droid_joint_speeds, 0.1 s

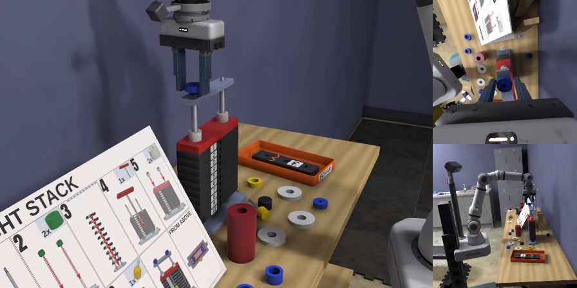R joints 3 14 86 0 80 107, 566 -27 1136, 0 0 -100, 94 -34 1, 42. Torso joints 439. Camera 347 801 1378, 19 -90 -39, -98 -21 0

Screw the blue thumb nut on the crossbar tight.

[0.01, -0.01, 0.01, 0.02, -0.01, -2.16, 0.62, 0.000]
